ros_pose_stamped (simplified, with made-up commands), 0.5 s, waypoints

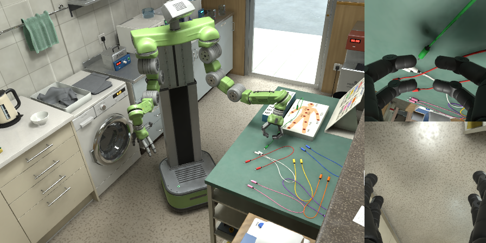R 398 -342 912, -2 3 -100, 87 48 0, 126, tips 18 -74 147, 18 74 147, -18 74 147, -18 -74 147. L 536 395 861, 22 -38 -90, 53 82 -22, 22, tips 18 19 130, 18 -19 131, -18 -18 130, -18 19 131. Base. Camera 1903 -424 2111, -80 17 -57, 27 96 -9
right_pose: {position: {x: 0.3977, y: -0.3420, z: 0.9118}, orientation: {x: -0.508, y: -0.861, z: -0.009, w: 0.016}}
right_gripper: {position: 0.1261}
right_thumb: {thumb_x: 0.0184, thumb_y: -0.0739, thumb_z: 0.1467}
right_index: {index_x: 0.0184, index_y: 0.0737, index_z: 0.1467}
right_middle: {middle_x: -0.0184, middle_y: 0.0737, middle_z: 0.1467}
right_ring: {ring_x: -0.0184, ring_y: -0.0737, ring_z: 0.1467}
left_pose: {position: {x: 0.5365, y: 0.3954, z: 0.8607}, orientation: {x: 0.252, y: 0.941, z: -0.158, w: 0.160}}
left_gripper: {position: 0.0216}
left_thumb: {thumb_x: 0.0182, thumb_y: 0.0190, thumb_z: 0.1304}
left_index: {index_x: 0.0184, index_y: -0.0186, index_z: 0.1306}
left_middle: {middle_x: -0.0184, middle_y: -0.0185, middle_z: 0.1305}
left_ring: {ring_x: -0.0184, ring_y: 0.0186, ring_z: 0.1306}
base: {forward: 0.0000, left: 0.0000, turn_left: 0.000}

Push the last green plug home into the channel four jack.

right_pose: {position: {x: 0.3977, y: -0.3419, z: 0.9117}, orientation: {x: -0.508, y: -0.861, z: -0.009, w: 0.017}}
right_thumb: {thumb_x: 0.0184, thumb_y: -0.0738, thumb_z: 0.1467}
right_index: {index_x: 0.0184, index_y: 0.0736, index_z: 0.1467}
right_middle: {middle_x: -0.0184, middle_y: 0.0736, middle_z: 0.1467}
right_ring: {ring_x: -0.0184, ring_y: -0.0736, ring_z: 0.1467}
left_pose: {position: {x: 0.5399, y: 0.3790, z: 0.8600}, orientation: {x: 0.420, y: 0.877, z: -0.136, w: 0.191}}
left_gripper: {position: 0.0215}
left_thumb: {thumb_x: 0.0182, thumb_y: 0.0190, thumb_z: 0.1311}
left_index: {index_x: 0.0184, index_y: -0.0189, index_z: 0.1307}
left_middle: {middle_x: -0.0184, middle_y: -0.0188, middle_z: 0.1306}
left_ring: {ring_x: -0.0184, ring_y: 0.0188, ring_z: 0.1307}
